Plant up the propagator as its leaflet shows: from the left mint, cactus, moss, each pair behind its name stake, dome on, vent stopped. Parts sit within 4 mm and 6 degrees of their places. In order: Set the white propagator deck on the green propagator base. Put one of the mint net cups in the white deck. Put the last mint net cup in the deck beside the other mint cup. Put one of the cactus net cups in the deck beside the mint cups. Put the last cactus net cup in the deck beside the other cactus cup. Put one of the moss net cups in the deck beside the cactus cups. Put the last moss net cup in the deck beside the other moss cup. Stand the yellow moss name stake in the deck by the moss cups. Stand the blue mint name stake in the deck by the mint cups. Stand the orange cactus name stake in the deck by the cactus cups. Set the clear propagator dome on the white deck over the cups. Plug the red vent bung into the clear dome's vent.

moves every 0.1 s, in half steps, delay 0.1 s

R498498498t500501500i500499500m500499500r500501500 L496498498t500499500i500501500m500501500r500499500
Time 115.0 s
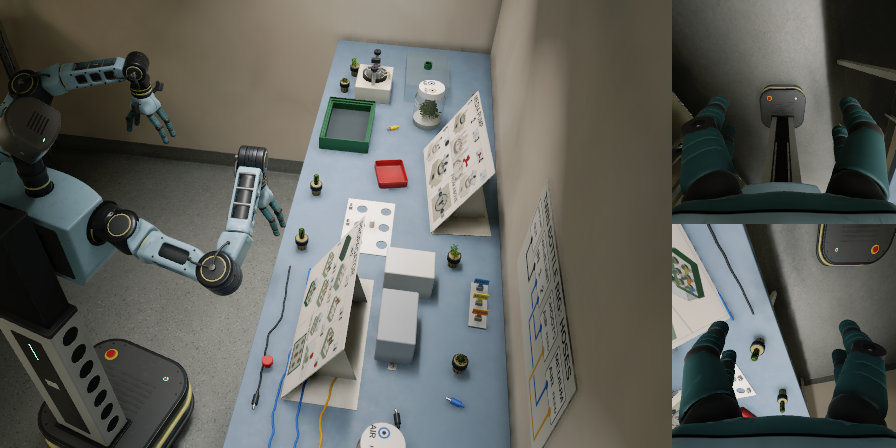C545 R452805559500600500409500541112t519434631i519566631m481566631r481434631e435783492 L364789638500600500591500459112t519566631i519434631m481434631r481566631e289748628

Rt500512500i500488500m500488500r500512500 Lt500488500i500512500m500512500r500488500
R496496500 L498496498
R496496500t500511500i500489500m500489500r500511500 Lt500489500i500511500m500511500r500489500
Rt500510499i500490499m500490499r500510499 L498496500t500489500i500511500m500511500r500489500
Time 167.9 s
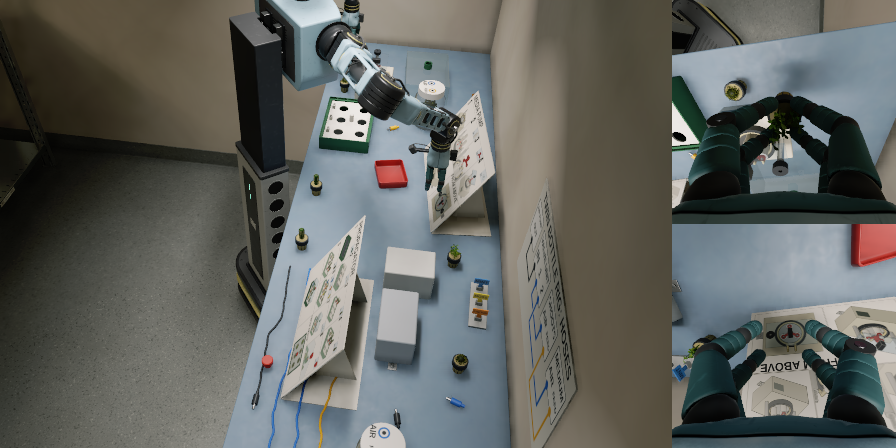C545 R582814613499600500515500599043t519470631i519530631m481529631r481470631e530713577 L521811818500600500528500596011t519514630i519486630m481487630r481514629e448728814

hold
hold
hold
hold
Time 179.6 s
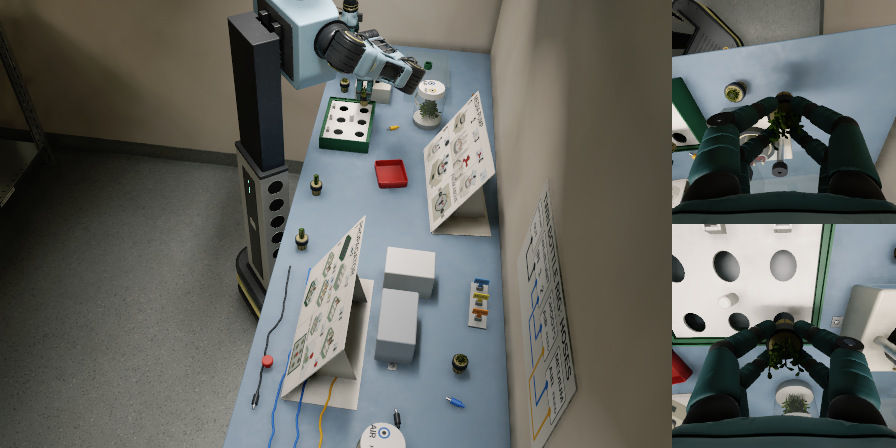C545 R533825744500600499515501599017t519484631i519517631m481519630r481482631e560760673 L520811819500600500528500596011t519514630i519486630m481487630r481514629e449728814

hold
hold
hold
hold
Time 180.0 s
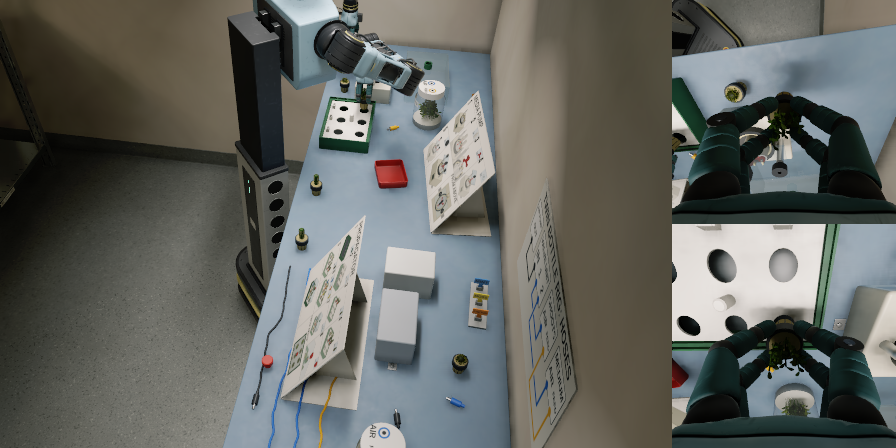C545 R533827744500600499515501599017t519484631i519517631m481519630r481482631e559761673 L520811819500600500528500596011t519514630i519486630m481487630r481514629e449728814

Ri501484493m501484494r501515494
Ri501484493m501484494r501515494
R501498494i501484493m501484494r501515494
Ri501485494m501484494r501515494
Ri501485494m501484494r501515494
Ri501485494m501484494r501515494
Rt499509497i501484494m501484494r501515494
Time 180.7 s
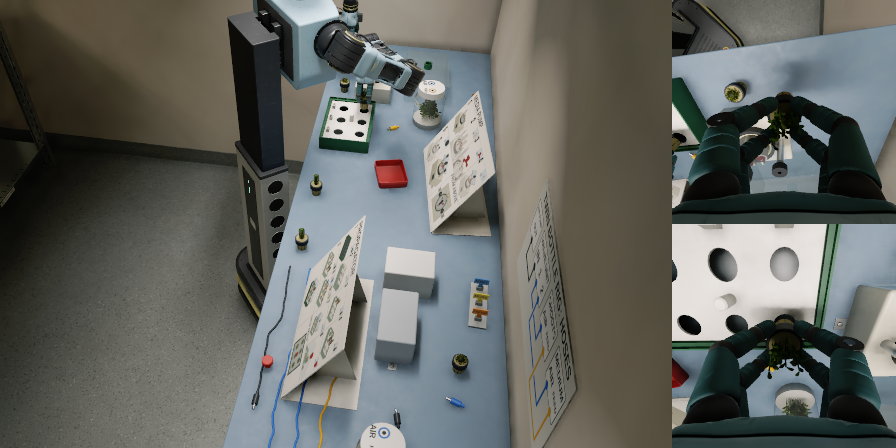C545 R533827744500600500515500599017t519484631i519517631m481519630r481482631e559761673 L520811819500600500528500596011t519514630i519486630m481487630r481514629e449728814

Ri501484494m501484494r501515494
Ri501485494m501484494r501515494
R501502497i501485494m501484494r501515494
R501514497i501485494m501484494r501515494
R501528497i501485494m501484494r501515494
R501538497i501485494m501484494r501515494
R501542497i501485494m501484494r501515494
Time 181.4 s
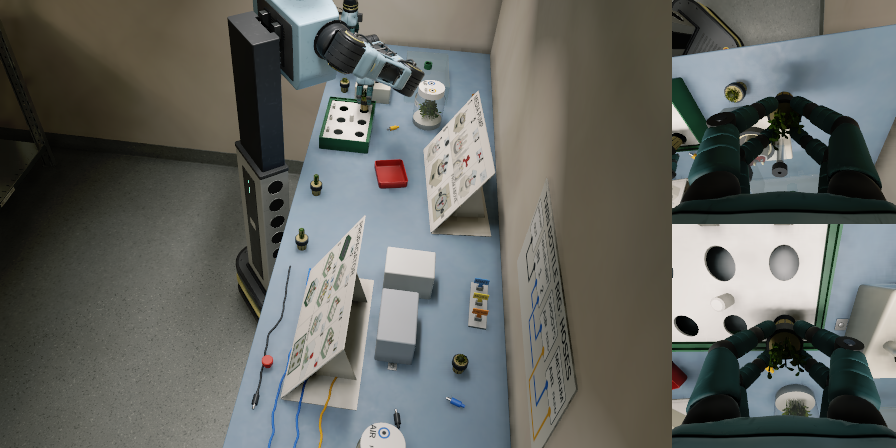C545 R534830744500600499515501599017t519484631i519517631m481519630r481482631e558762673 L520811819500600500528500596011t519514630i519486630m481487630r481514629e449728814

R499542498i501485494m501484494r501515494
R498538497502500499500i501485494m501484494r501515494
R498526497i501485494m501484494r501515494
Ri501485494m501484494r501515494
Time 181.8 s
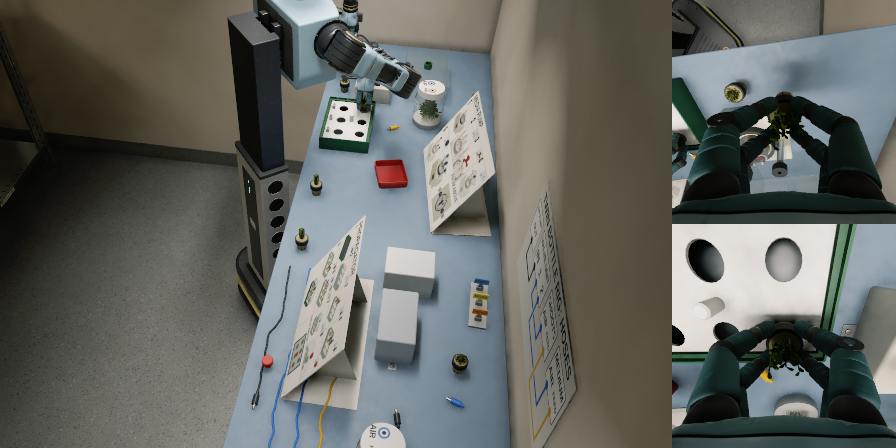C545 R534836744500600499515501599017t519484631i519517631m481519630r481482631e557764673 L520811819500600500528500596011t519514630i519486630m481487630r481514629e449728814

Ri501485494m501484494r502515494
Ri502485494m502484494r502515494
Ri502485494m502484494r502515494
Ri502485494m502484494r502515494
Rt499507498i501488496m501488496r501512496
R501502497t500502499i500496499m500496499r500504499
Rt500499500i500501500m500501500r500499500
Rt500497500i500503500m500503500r500497500
Rt500495500i500505500m500505500r500495500
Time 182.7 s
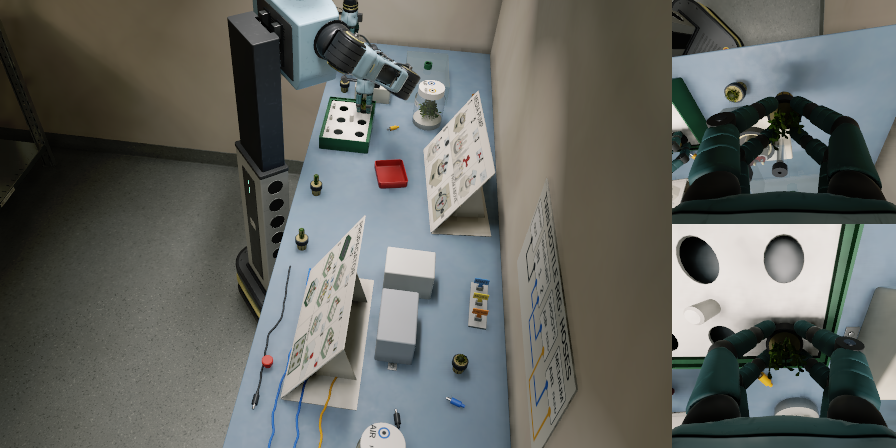C545 R534838744500600500515500599019t519483631i519518631m481520631r481481631e556764673 L520811819500600500528500596011t519514630i519486630m481487630r481514629e449728814

R499500498t500491500i500508500m500508500r500492500
R499494498t500492500i500507500m500507500r500493500 L498498494
R498474497i500503500m500502500r500497500e511486502 L497498478500492500500
R499450496t500499500m500499500 L495498457500484500500
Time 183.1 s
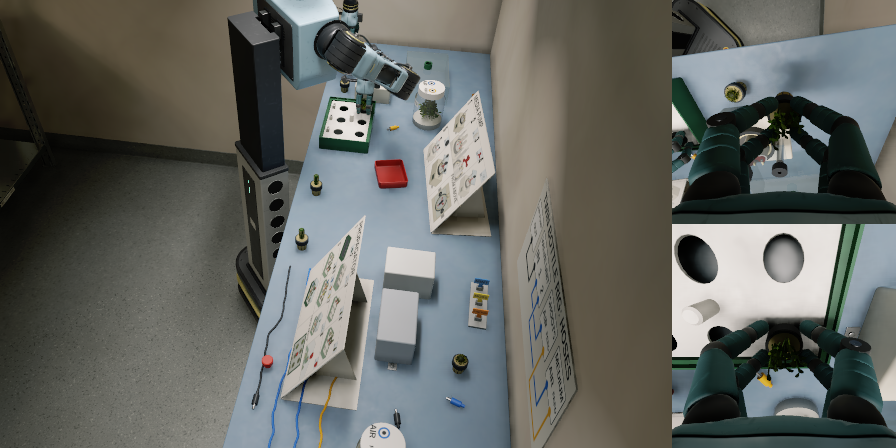C545 R534838744500600500515500599034t519475631i519525631m481527631r481475631e556764673 L520812819500600500528500596011t519514630i519486630m481487630r481514629e449728814

R499422496r500501500 L494498429500472500500
R499404496 L493498402500464500500
R499400496 L493498384500456500500
R502410489500498500500 L490498373500454500500
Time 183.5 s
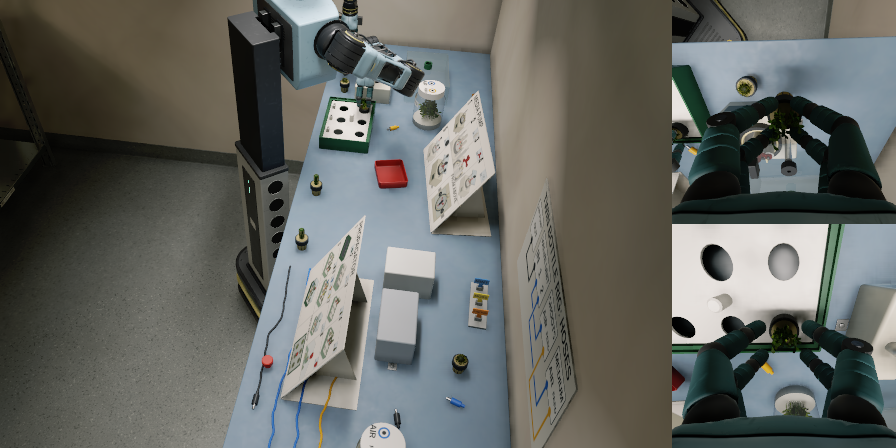C545 R534828744501600500515500599036t519474631i519526631m481526631r481474631e560761672 L519812810500600500515500599011t519514630i519486630m481487630r481514629e448728814

R511434470500494500500 L490498369500452500500
R522462448500490500500 L491498368497450499500
R538482418498482501500e544484426 L491498368497450499500e542510498
R550492393498478501500e547480399 L490498366497450499500
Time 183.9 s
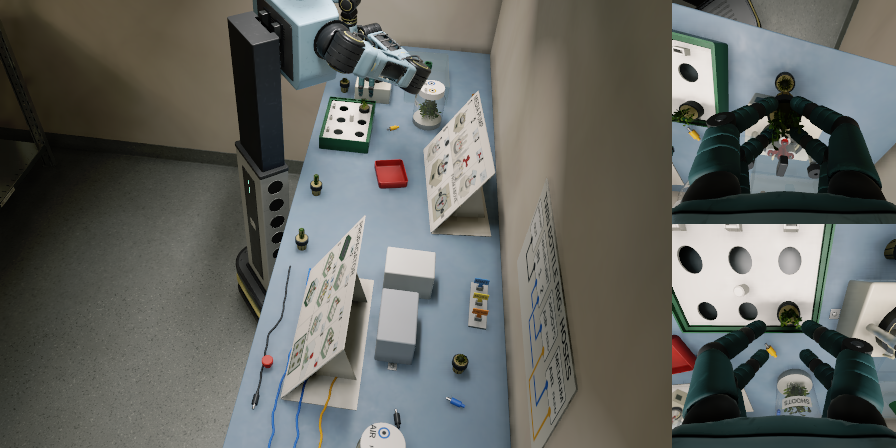C545 R535816740501600501513499599036t519474631i519526631m481526631r481474631e564757669 L518811790500600501489499599011t519514630i519486630m481487630r481514629e451730814

R557496375498474501500 L491498370500452500500
R559498367498472501500 L491498378500454500500
R559500364497470499500 L491500399498462501500
R559502364497470499500 L492498425497470499500
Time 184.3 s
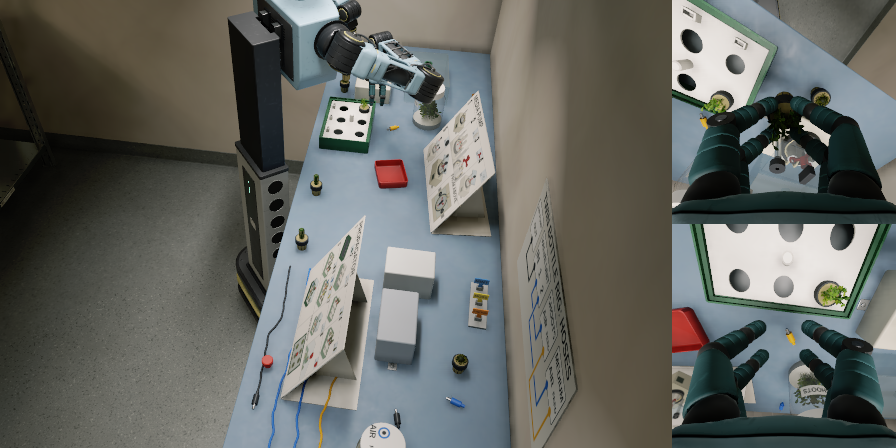C545 R544815723500600501499499600036t519474631i519526631m481526631r481474631e571754651 L517811769500600501463499593011t519514630i519486630m481487630r481514629e460732813

R559502364497472499500 L495498455
R559500364497472499500
R559500364500472500500
R562500365500470500500 L498500497
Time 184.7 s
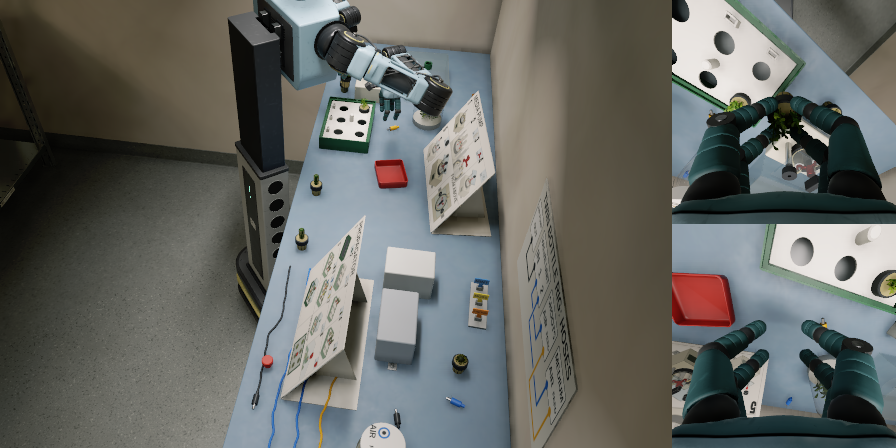C545 R554815701500600500483500599036t519474631i519526631m481526631r481474631e573748628 L516811760500600500452500588011t519514630i519486630m481487630r481514629e465734812

R561500363497470499500
R559500364497470499500
R561500366497472499500
R558500370499472498500
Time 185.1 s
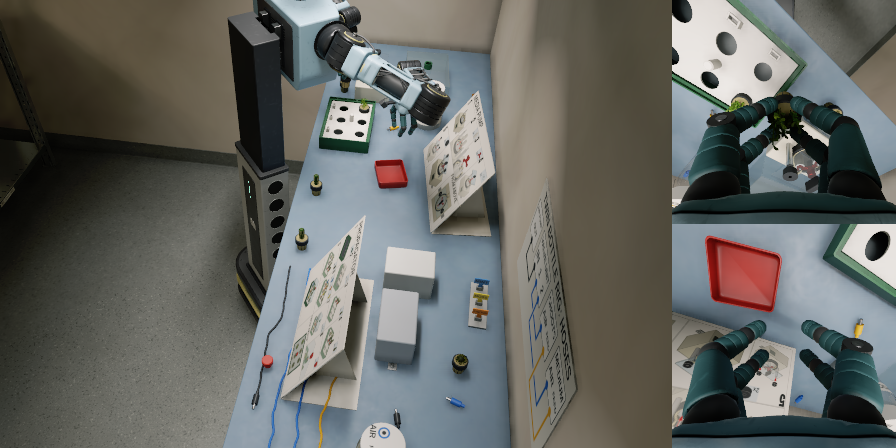C545 R564815679500600501467499594036t519474631i519526631m481526631r481474631e566739606 L516811759500600500451500587011t519514630i519486630m481487630r481514629e465734812

R553502383499476498500
R546510401499478498500
R530522431
R518534459497490499500
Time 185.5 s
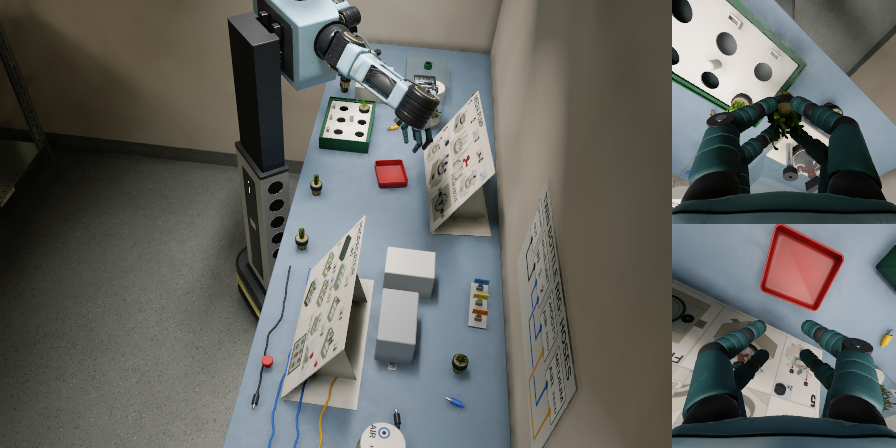C545 R573816660500600501454499589036t519474631i519526631m481526631r481474631e556731591 L516811759500600500451500587011t519514630i519486630m481487630r481514629e465734812

R508530480
hold
hold
hold
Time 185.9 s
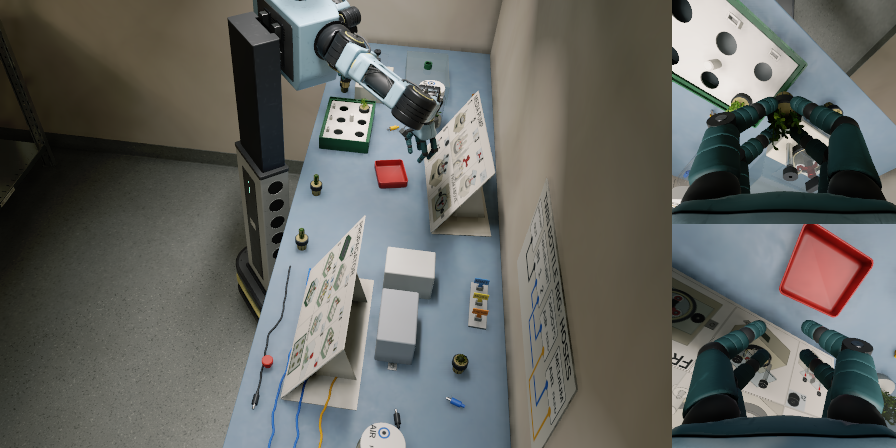C545 R576821655500600500450500587036t519474631i519526631m481526631r481474631e554731590 L516811759500600500451500587011t519514630i519486630m481487630r481514629e465734812

hold
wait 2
R497498502
hold
R497498502
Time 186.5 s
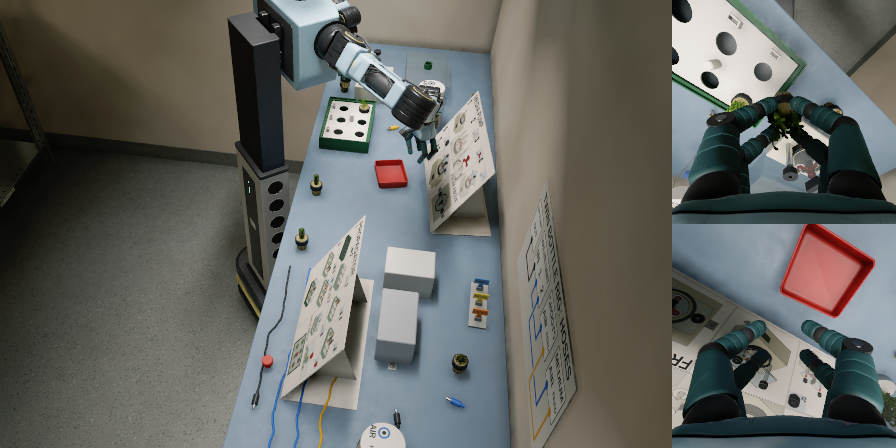C545 R576821655500600500450501587036t519474631i519526631m481526631r481474631e554731590 L516811759500600500451500587011t519514630i519486630m481487630r481514629e465734812

hold
hold
B499502497
B496507488
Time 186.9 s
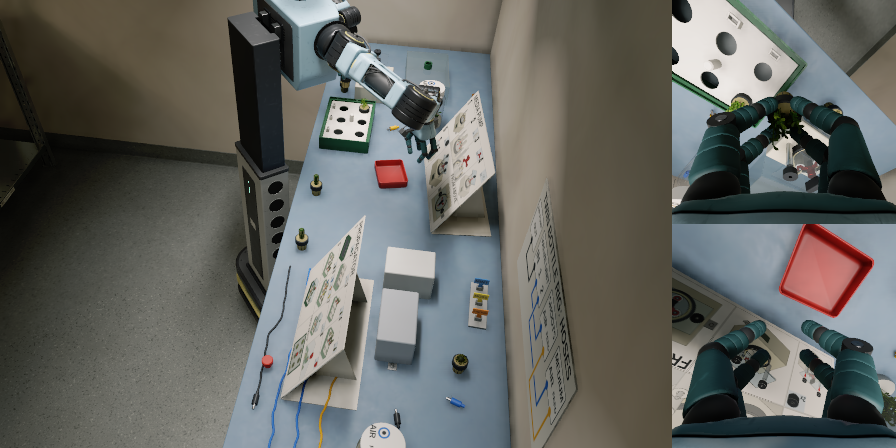C545 R575821655500600500450500587036t519474631i519526631m481526631r481474631e554731590 L516811759500600500451500587011t519514630i519486630m481487630r481514629e465734812

R496498501 B491514476
B486522464
B483529453
B480535443
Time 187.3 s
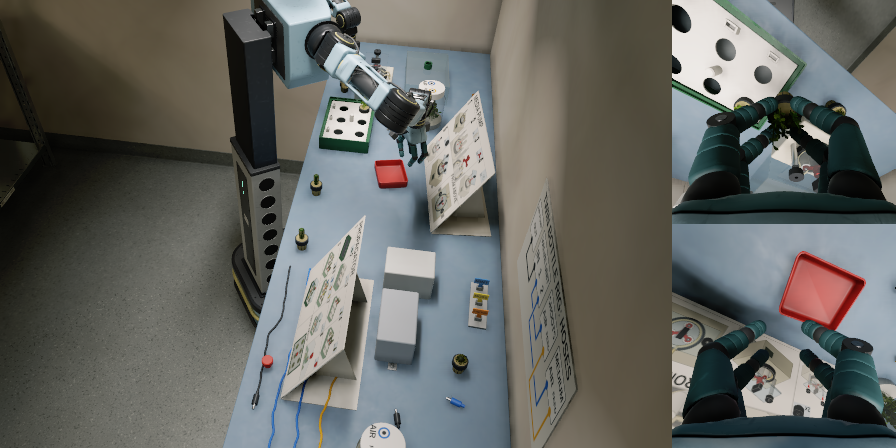C545 R565821650500600500458500591036t519474631i519526631m481526631r481474631e542731588 L515811758500600500459500591011t519514630i519486630m481487630r481514629e467734815

B477540435
B476543429
B475545426
B475546425
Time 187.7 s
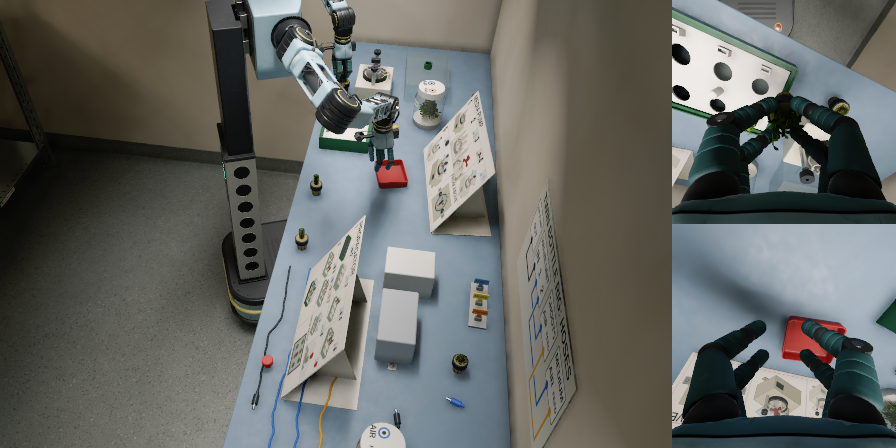C545 R538821642500600500477500597036t519474631i519526631m481526631r481474631e505731586 L511811759500600500479500598011t519514630i519486630m481487630r481514629e476734823

B475546425
B476544428
B477540434
B480535442
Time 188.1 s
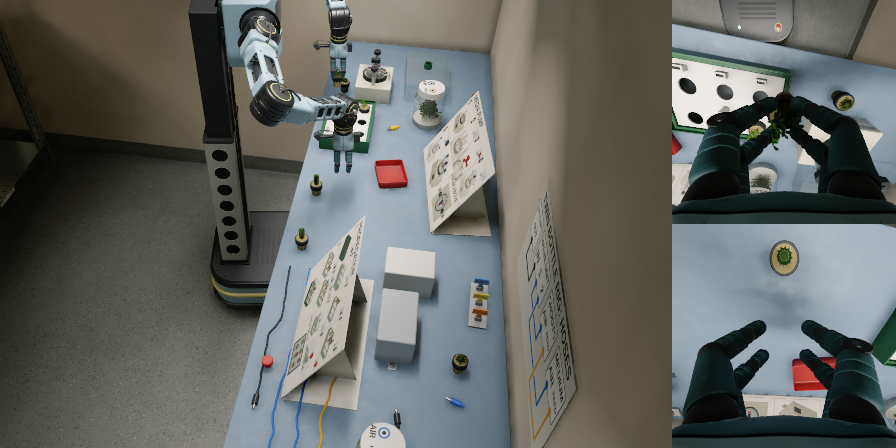C545 R508820640500600500500500600036t519474631i519526631m481526631r481474631e463731592 L508811759500600500501500600011t519514630i519486630m481487630r481514629e488734830

B483530451
B486524462
B490516473
B495508486
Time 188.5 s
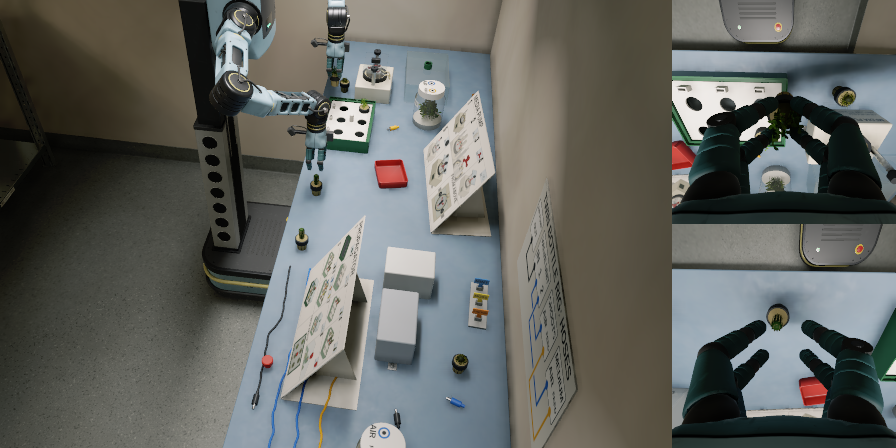C545 R489820642500600499513501599036t519474631i519526631m481526631r481474631e435731603 L506811761500600500515500599011t519514630i519486630m481487630r481514629e497734833

hold
hold
hold
hold
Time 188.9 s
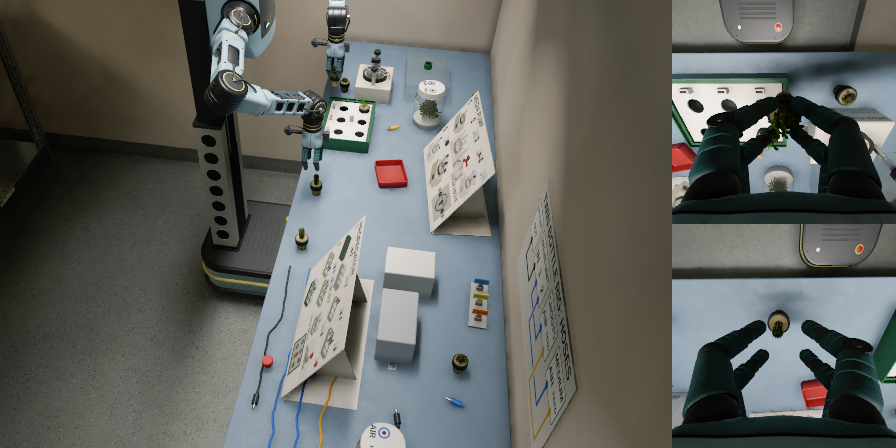C545 R488821642500600500515500599036t519474631i519526631m481526631r481474631e431731604 L506811760500600500516500599011t519514630i519486630m481487630r481514629e499734833

hold
hold
hold
hold
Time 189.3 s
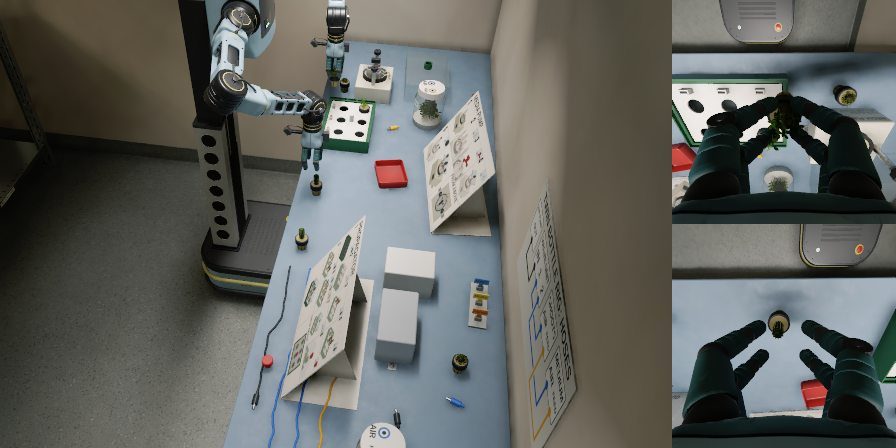C545 R487820642500600499515501599036t519474631i519526631m481526631r481474631e431731604 L506811761500600500516500599011t519514630i519486630m481487630r481514629e499734833

hold
R504510495t500496500i500504500m500504500r500496500 L510500482
R510520488 L522502463
R513526485 L537514442
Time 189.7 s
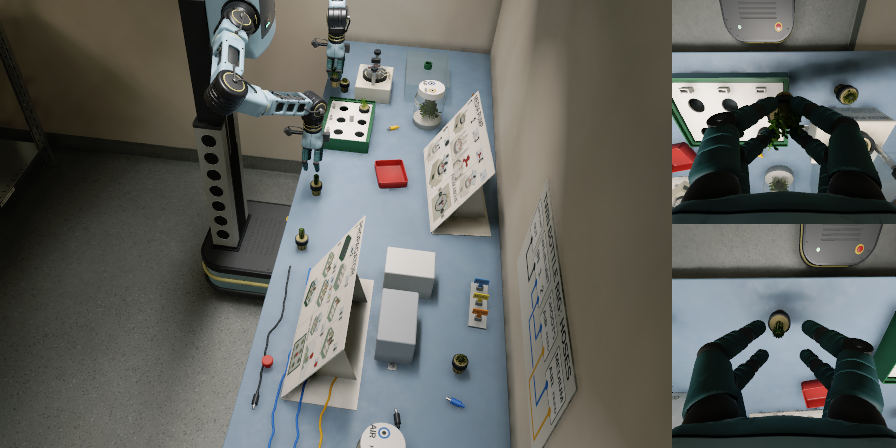C545 R488821642500600499515501599038t519473631i519527631m481527631r481473631e431731604 L507811759500600500516500599011t519514630i519486630m481487630r481514629e499734833

R515526484 L546530431500498500500
R510518486 L542552438
R504510493 L529568454
L514572475
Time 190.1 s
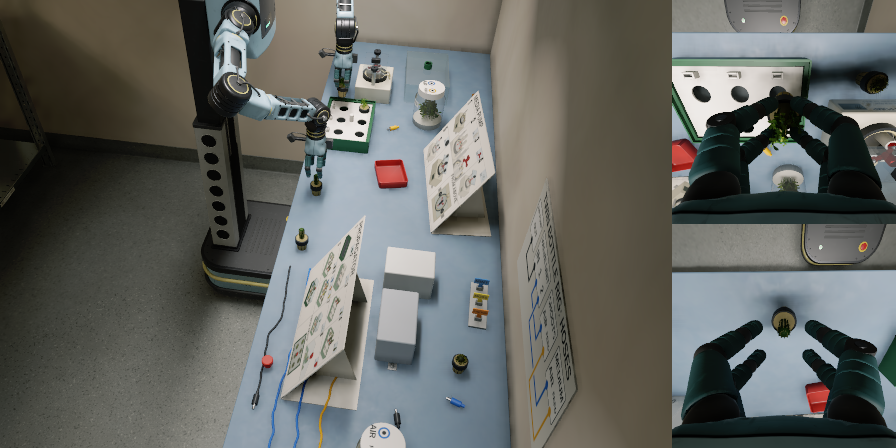C545 R490825639500600500515500599043t519470631i519529631m481530631r481471631e433733605 L514817749499600500515500599011t519514630i519486630m481487630r481514629e505738823

L505564491
L500542500
L499522502
hold
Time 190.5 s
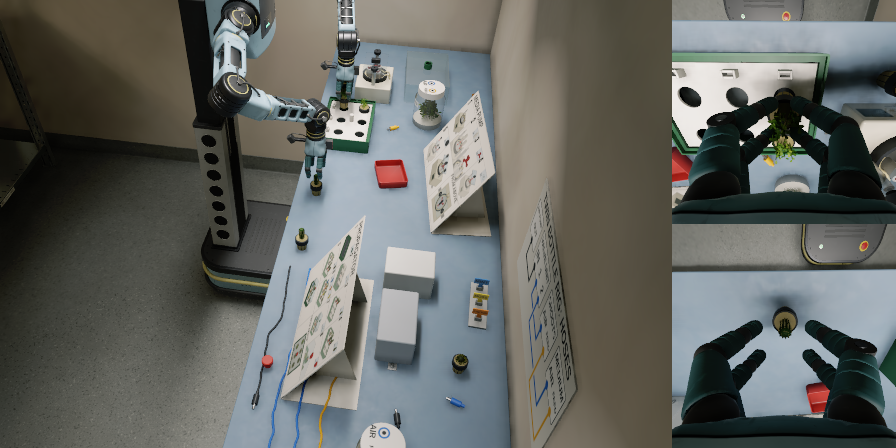C545 R490826639500600500515500599043t519470631i519530631m481530631r481471631e433733605 L515826747499600500515500599011t519514630i519486630m481487630r481514629e507743817

hold
hold
hold
R499516504 L497510503
R499536504 L497522503499500498500
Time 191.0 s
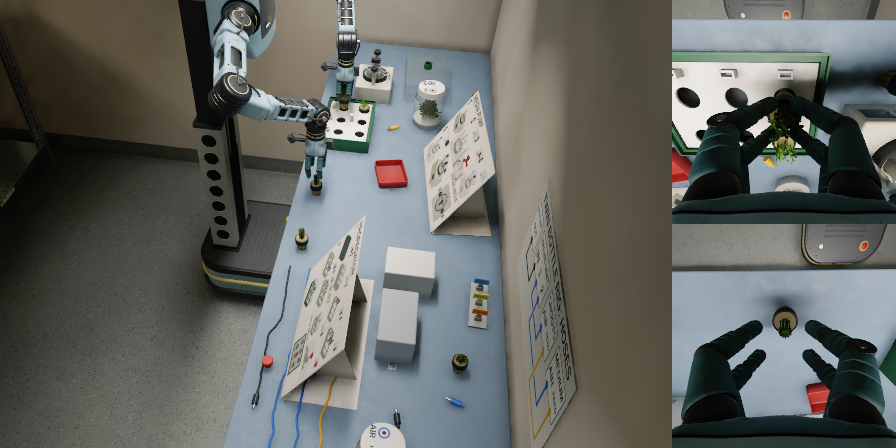C545 R490826639500600500515500599043t519470631i519530631m481530631r481471631e433733605 L515827747500600500515500599011t519514630i519486630m481487630r481514629e506744817

R499560504502500501500 L497530503
R499576502 L498534501
R499572502 L498534501e502510488
R498560501501500498500 L499530502
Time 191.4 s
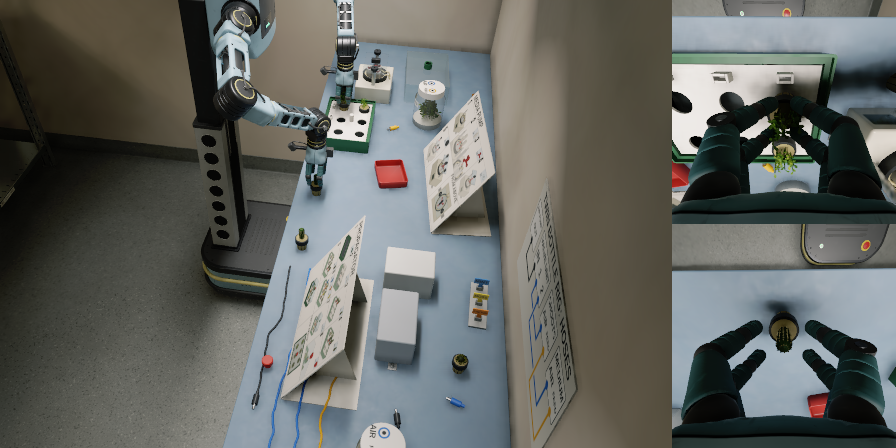C545 R491835639499600500515500599043t519470631i519530631m481530631r481471631e436736606 L515832747501600500515500599011t519514630i519486630m481487630r481514629e506746817

R498536501 L497520503
L497510503
hold
hold
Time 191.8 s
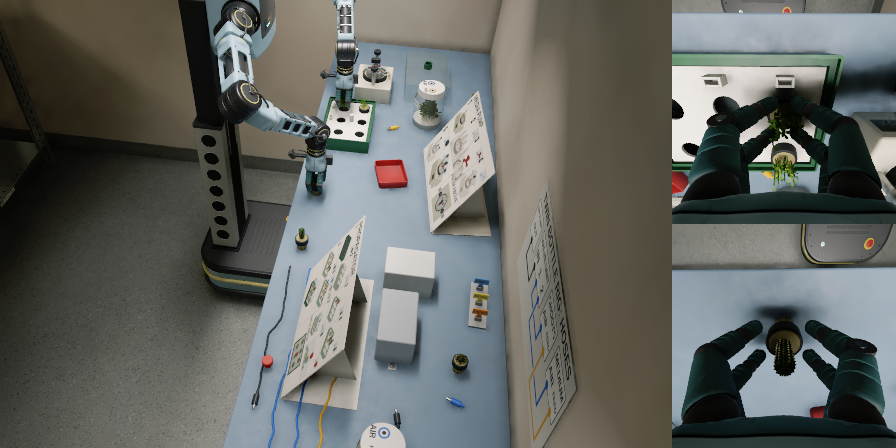C545 R491842639500600501515499599043t519470631i519530631m481530631r481471631e439740607 L515835747501600500515500599011t519514630i519486630m481487630r481514629e506747815

hold
R499500502t500505500i500495500m500495500r500505500 L499502502
Lt499497499i500507498m500506498r500493498
Rt500505500r500505500 Lt499505500i500496500m500495500r500504500
Rt500505500i500495500m500496500r500505500 Lt499511501i500489501m500488501r500511501
